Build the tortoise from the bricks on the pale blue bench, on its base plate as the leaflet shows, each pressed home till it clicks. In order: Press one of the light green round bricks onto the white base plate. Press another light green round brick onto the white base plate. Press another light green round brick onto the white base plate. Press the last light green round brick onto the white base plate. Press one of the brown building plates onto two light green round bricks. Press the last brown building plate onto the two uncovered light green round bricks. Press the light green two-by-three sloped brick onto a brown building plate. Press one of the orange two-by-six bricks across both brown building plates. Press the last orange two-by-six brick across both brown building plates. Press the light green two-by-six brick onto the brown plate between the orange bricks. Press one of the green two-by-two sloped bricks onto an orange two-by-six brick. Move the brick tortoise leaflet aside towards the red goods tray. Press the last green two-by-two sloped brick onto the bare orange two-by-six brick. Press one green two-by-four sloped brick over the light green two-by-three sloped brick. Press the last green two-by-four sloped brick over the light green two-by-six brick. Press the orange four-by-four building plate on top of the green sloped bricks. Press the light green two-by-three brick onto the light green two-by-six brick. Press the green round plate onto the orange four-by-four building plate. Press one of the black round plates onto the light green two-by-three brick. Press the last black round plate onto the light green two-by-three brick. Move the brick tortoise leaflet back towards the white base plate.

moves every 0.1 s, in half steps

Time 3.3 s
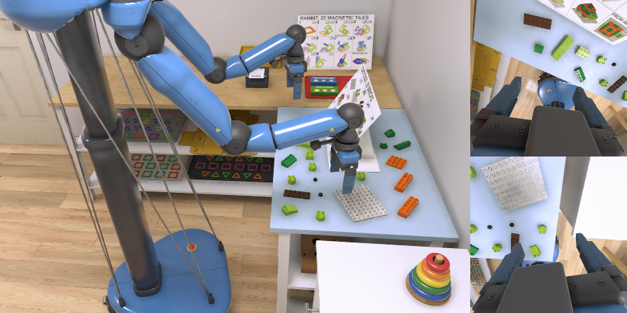C538 R575707475500600500515500401094e496659471 L553694598500600500514500401094e478660584

hold
R479502500
R448504498
R421510496 L498498499
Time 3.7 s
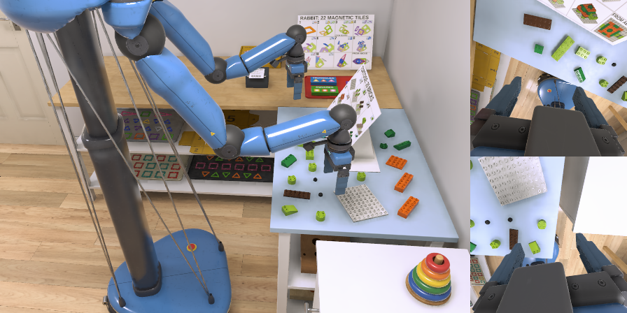C538 R568708475500600500515500401094e491662470 L553695598500600500514500401094e478660584

R403514497
R394518496
R394522496
R394524496
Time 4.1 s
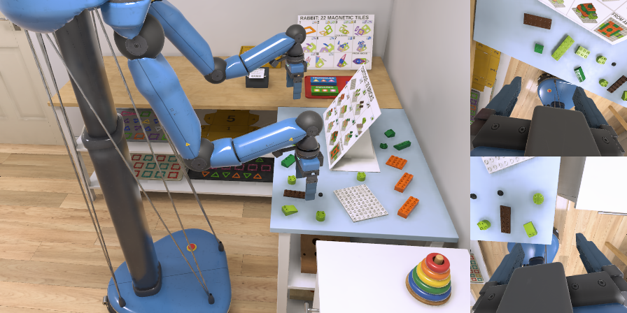C538 R548712475501600500515500401094e470671469 L553694598500600500514500401094e478660584

R394524496
R396524497
R396524497
R394524496
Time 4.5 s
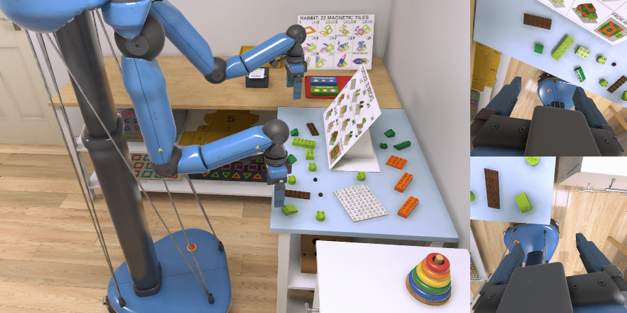C538 R522717474500600500515500401094e447674468 L553694598500600500514500401094e478660584

R395526494
R395526494
R396526497
R396526497
